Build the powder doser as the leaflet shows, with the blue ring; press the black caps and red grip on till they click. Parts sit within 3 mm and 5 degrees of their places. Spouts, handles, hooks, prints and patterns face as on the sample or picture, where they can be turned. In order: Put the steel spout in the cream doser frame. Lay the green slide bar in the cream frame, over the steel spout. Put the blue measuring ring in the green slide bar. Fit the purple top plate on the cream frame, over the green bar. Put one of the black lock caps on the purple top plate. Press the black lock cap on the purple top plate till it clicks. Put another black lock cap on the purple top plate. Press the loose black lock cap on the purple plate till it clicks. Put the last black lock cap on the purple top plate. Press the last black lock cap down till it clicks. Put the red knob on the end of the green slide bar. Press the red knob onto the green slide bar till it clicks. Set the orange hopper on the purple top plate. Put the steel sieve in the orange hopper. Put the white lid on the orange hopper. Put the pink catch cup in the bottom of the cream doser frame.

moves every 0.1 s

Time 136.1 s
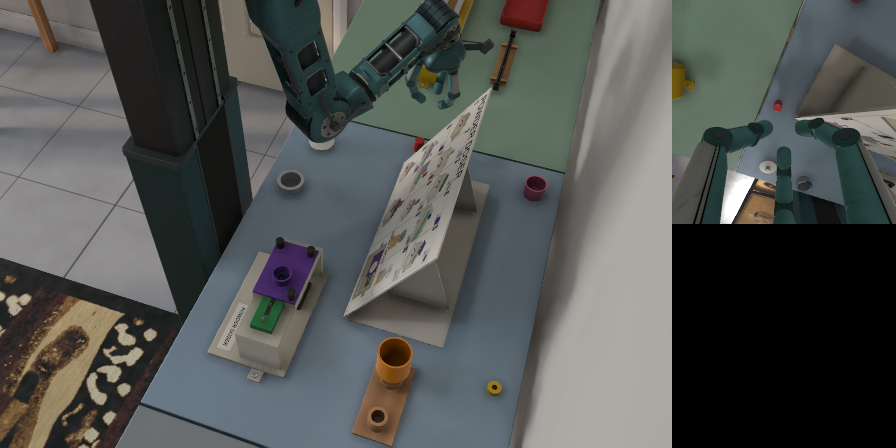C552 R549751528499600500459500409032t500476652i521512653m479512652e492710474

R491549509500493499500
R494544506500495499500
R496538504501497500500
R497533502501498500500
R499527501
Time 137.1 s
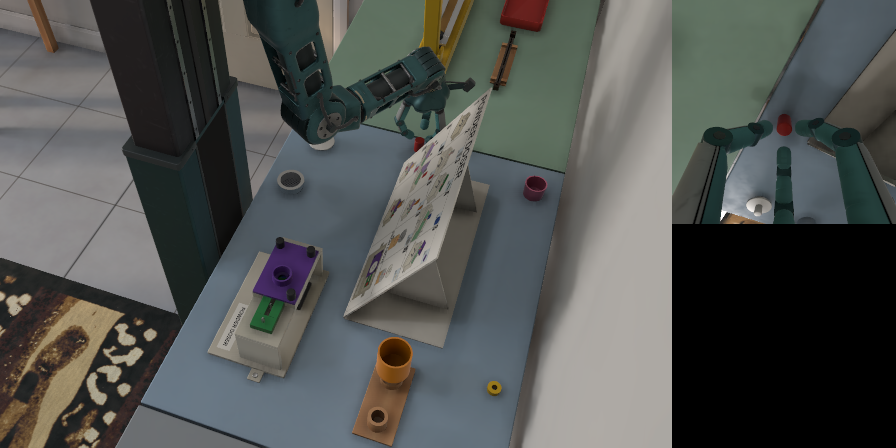C552 R547777531500600500466500406032t500476652i521512653m479512652e489710473

R500501500
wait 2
R500509499500499500500
R499517499t500502500i497498500m502499500
R499519499t500508500i495497500m507496500
R499516500t500510500m506497500
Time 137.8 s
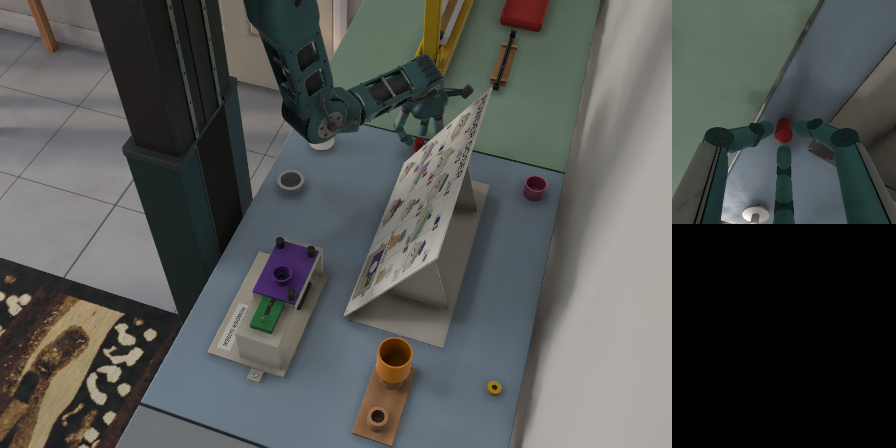C552 R546783530500600500467500406027t500478652i519511653m481511653e490710474

R500510500t500505500i495497500
Rt500504500i495497500m504498500
Rt500503498i493496497m506496497
Rt500508496i488493493m512493493
Rt500512493i483491489m517490489
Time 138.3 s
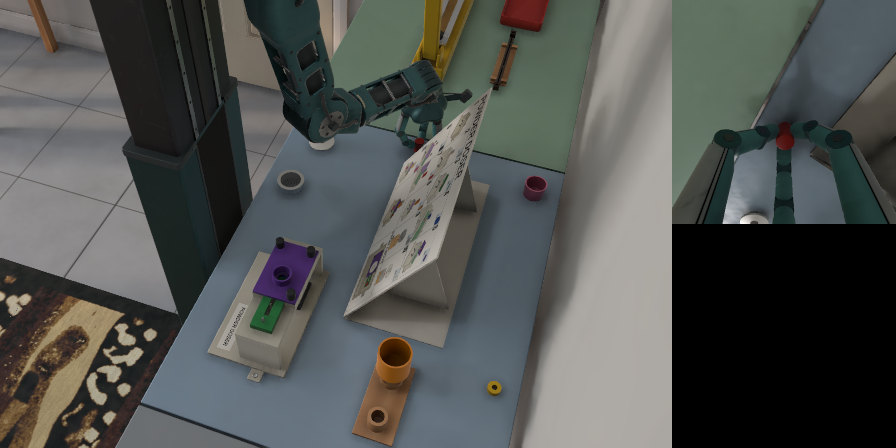C552 R546785530500600500467500406017t500485652i515509653m485508652e490710474

Ri484491490m516491491
hold
hold
R500494500
R500486500
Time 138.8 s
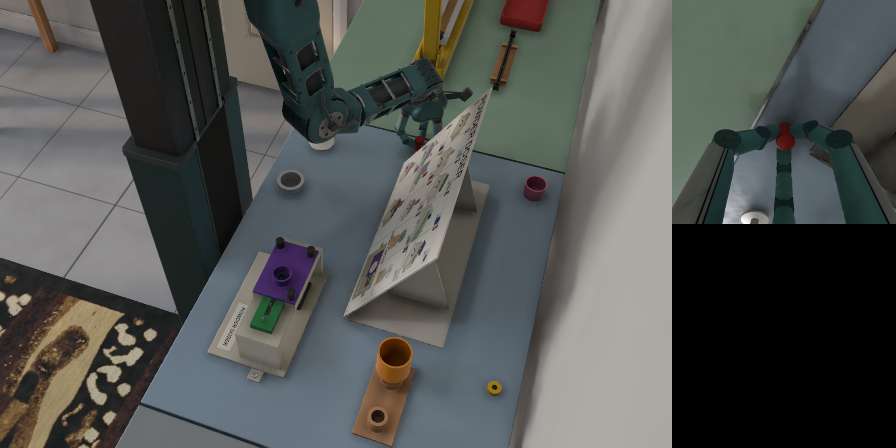C552 R546783530500600500467500406016t500485651i515509652m486508652e490710474

R500474499
R500463498
R500454496500501500500
R499450494499502500500
R499449491499504501500
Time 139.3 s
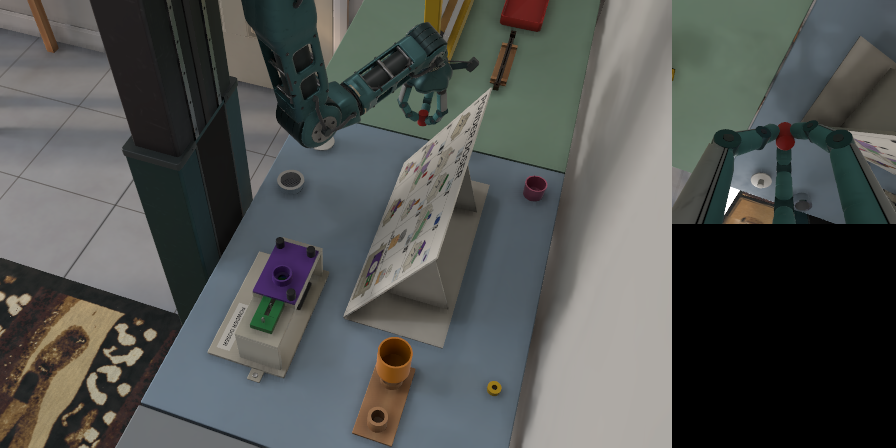C552 R546760528501600500465500406016t500485651i515509652m486508652e488711472

R499451487500505501500
R498453481500506501500
R497456475500508502500
R497461467500511502500
R496468460500513503500
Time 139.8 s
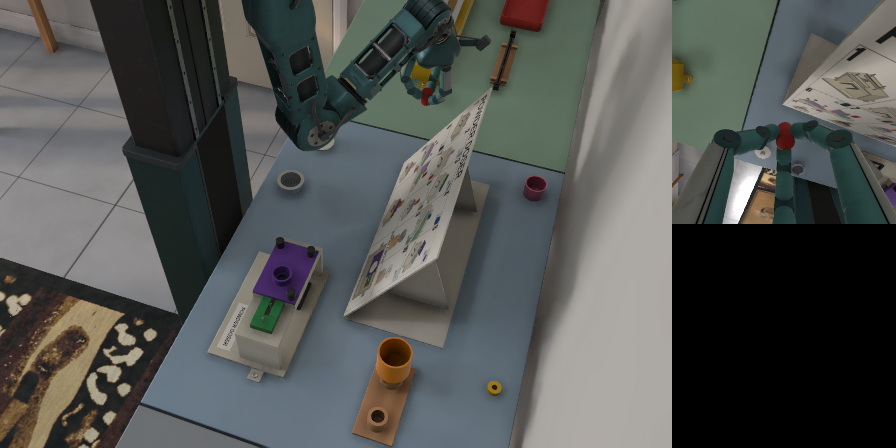C552 R544735515499600502451501413016t500485651i515509652m486508652e487711470

R495478454500515503500
R495488450500517503500
R495497447500518503500
R494502447500518503500
R493504447499517503500
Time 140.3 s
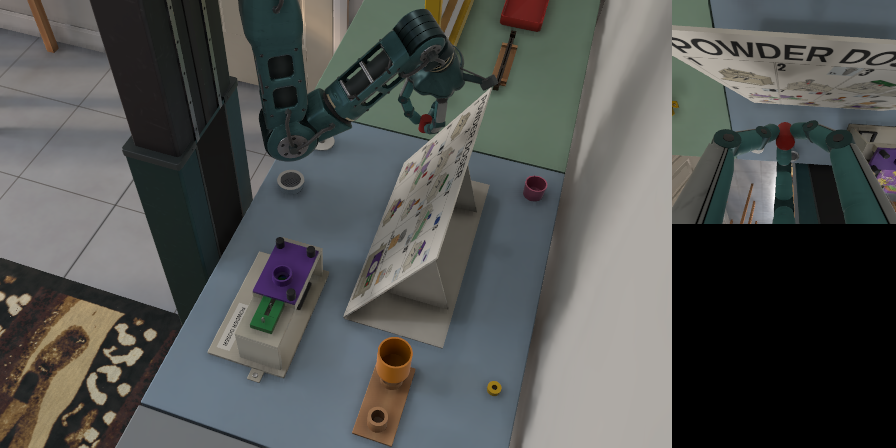C552 R541730488494600504426499433016t500485651i515509652m486508652e479712465

R492505447498517503500
R491505447498517503500
R490506447498517502500
R488506448498516502500
R486506448497516502500
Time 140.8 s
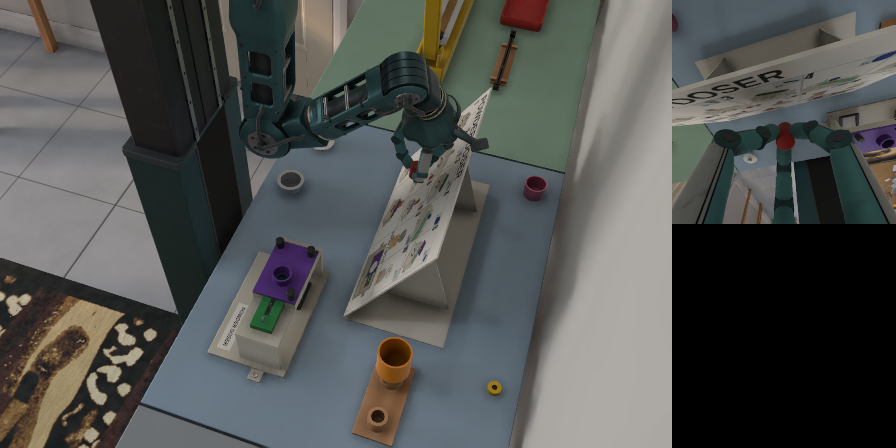C552 R535732460491599505409494459016t500485651i515509652m486508652e472711466

R484505449497516501500
R482505449496516501500t500510495
R478506451496515501500
R474508453496515500500
R469510457496517499500
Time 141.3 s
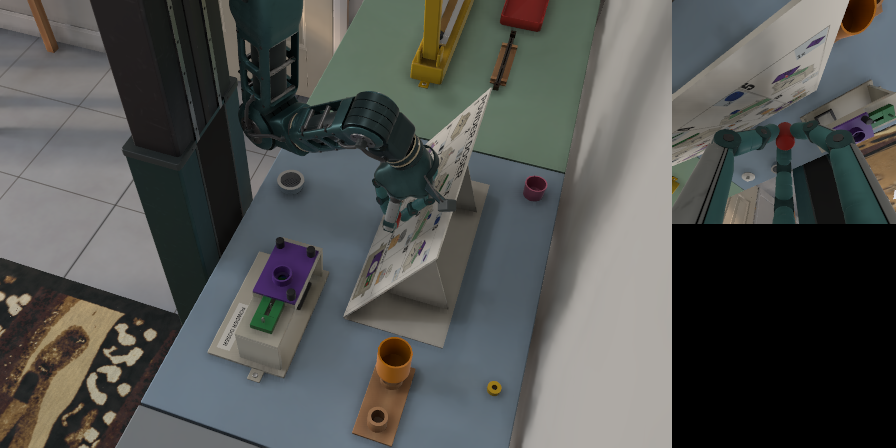C552 R522734434492600502401492488016t500485651i515509652m486508652e471711471

R465511460496518499500
R461513465497518499500
R459514468497518499500
R457515471497518499500
R456516473498518499500
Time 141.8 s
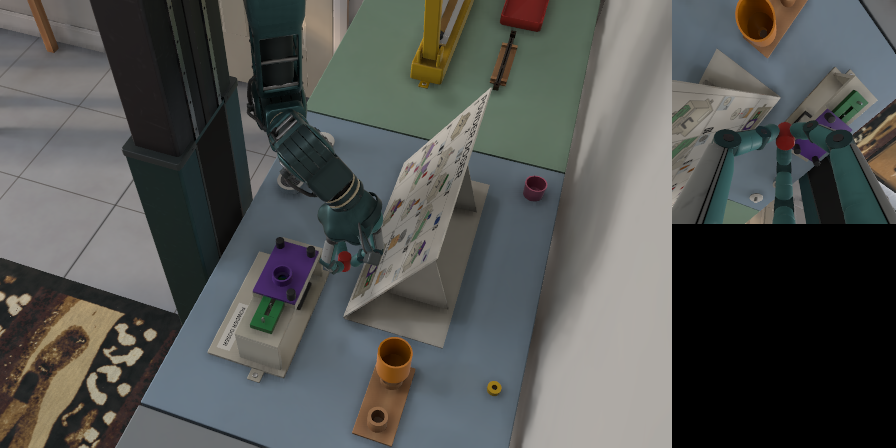C552 R501740417495600500402495522016t500485651i515509652m486508652e475710479

R455516475498518499500
R456516477498517499500
R459515480499516499500
R462514483499515499500
R467512486499512499500
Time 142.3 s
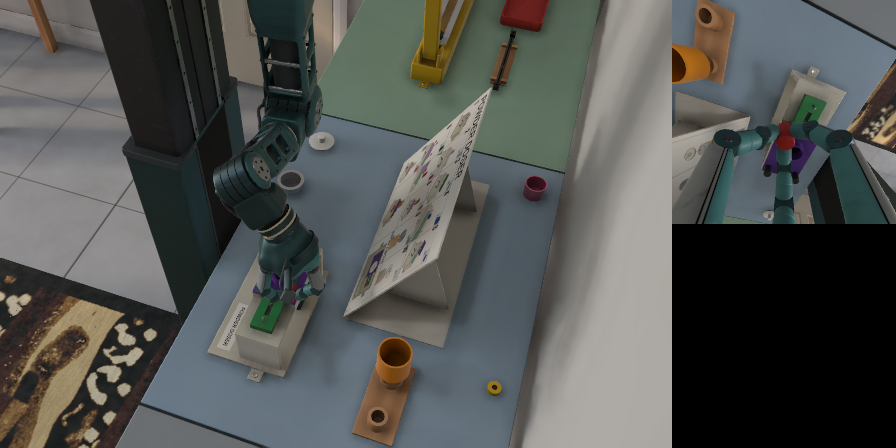C552 R479747407499600500413499549016t500485651i515509652m486508652e481711476

R472511488500510499500
R478509490500509499500
R483507493500507500500
R489505496499504500500
R494503498499502500500
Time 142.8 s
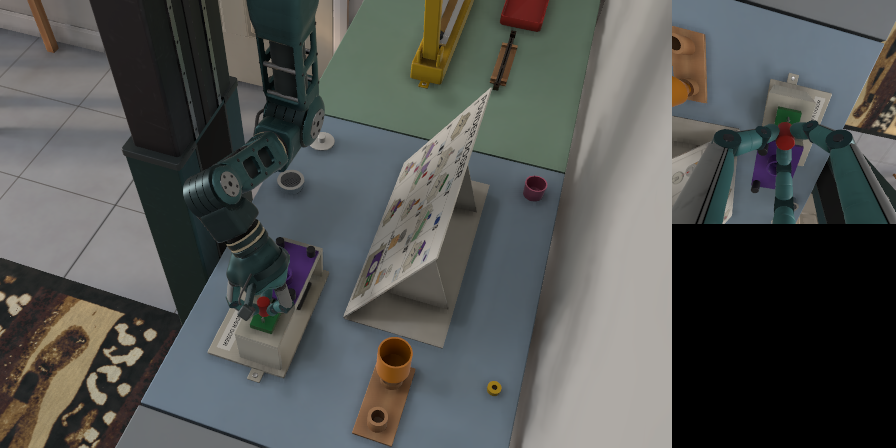C552 R470750403501600500420501559016t500485651i515509652m486508652e481711472

R497502499500501501500
hold
hold
hold
hold
R500507501
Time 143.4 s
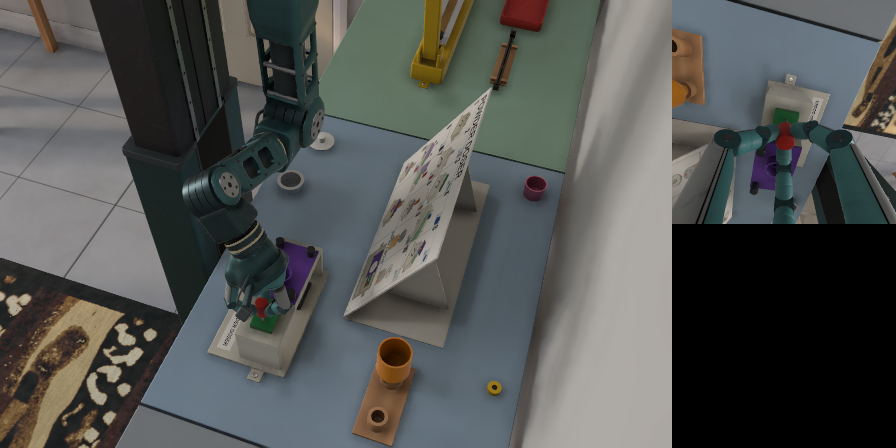C552 R469751403500600500420500560016t500485651i515509652m486508652e481711471

R499512501
R499514500
R499513500
R500512500
R500510500
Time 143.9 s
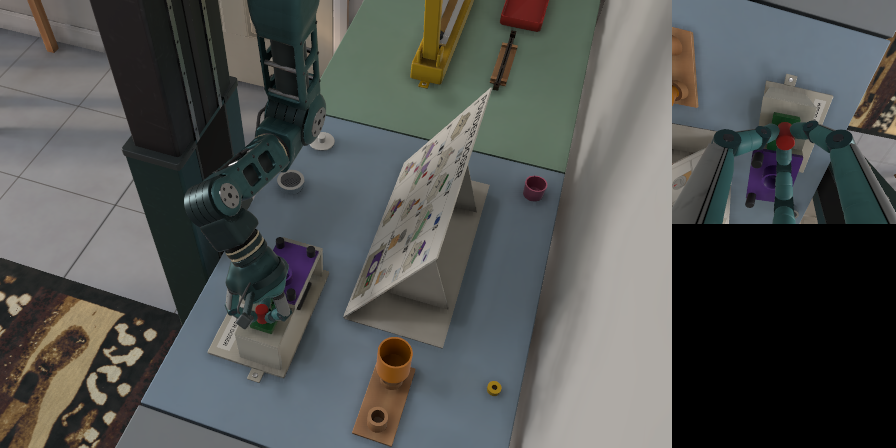C552 R468757403500600500420500560016t500485651i515509652m486508652e482711473

R500507500
hold
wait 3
R500501501
hold
hold
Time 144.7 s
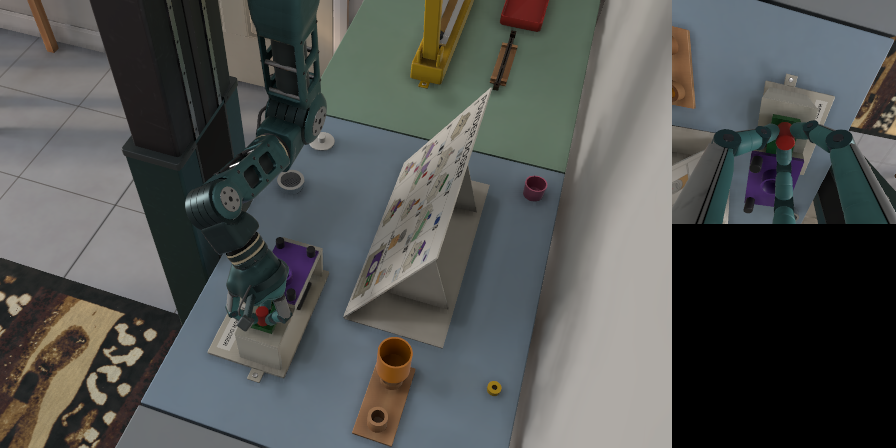C552 R468758403500600500420500560016t500485651i515509652m486508652e482711473

hold
R501500500t500505498i491495496m508495496
Rt500499500i499500500m501500500
R500500500i501500500m499500500
Rt500499500i501501500m499501500
R500500500t500498499i501501499m498501499
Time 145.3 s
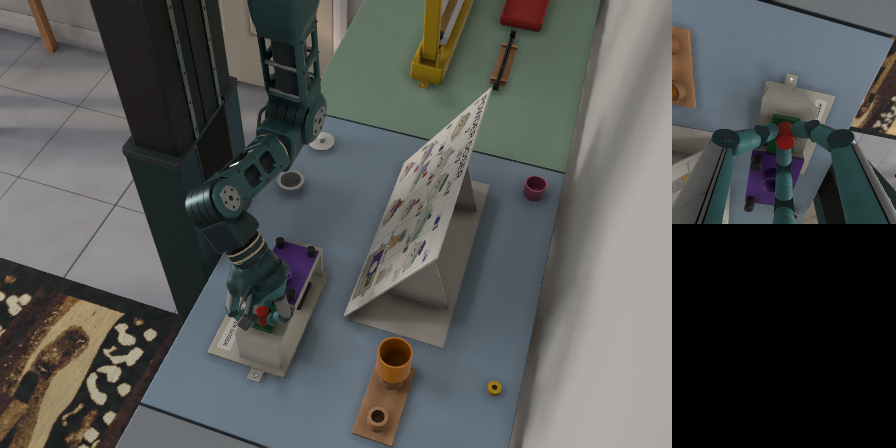C552 R469758403500600500420500560020t500483652i517510653m484509652e482711473

R500499500t500497499i502501499m498501499
R500496500t500493500i506503500m495503500
R499492500t500501502i498499501m501499501
R498489500t500502502
R499490500t500504501
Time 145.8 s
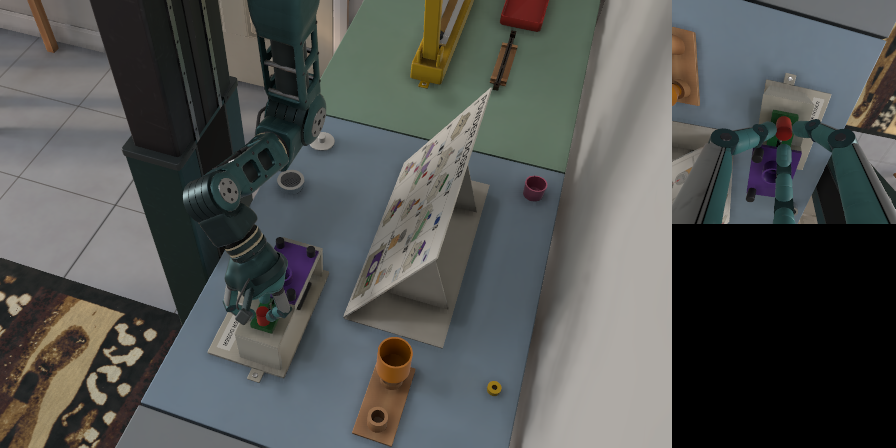C552 R468754403500600500420500560022t500481653i517510653m483510653e482711473

R500493499t500506500i494497500m505497500
R500496499t500506500i494497500m505497500
Rt500506500i494497500m505497500
Rt500506499i494497499m505497499
R500502500t500506499i494497499m505497499
